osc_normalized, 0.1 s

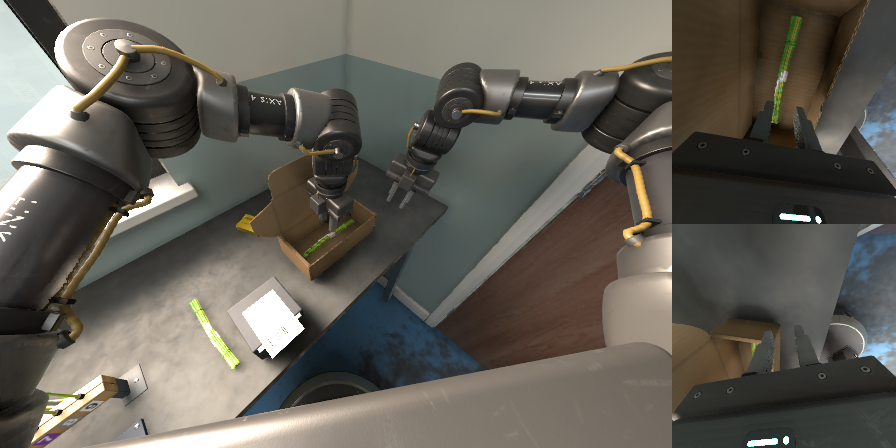R 555 -248 121, 10 16 -98, -62 -76 -19, 28. L 517 -50 107, 9 6 -99, -83 -55 -11, 28. Base. Head -9 49. Camera 127 -13 554, 64 -10 -76, -15 -99 0

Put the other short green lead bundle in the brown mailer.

[0.000, 0.000, 0.000, 0.000, 0.000, 0.000, 0.48, -0.078, 0.127, 0.034, -0.017, 0.016, -0.160, 0.43, 0.000, 0.000, 0.000, 0.000, 0.000]
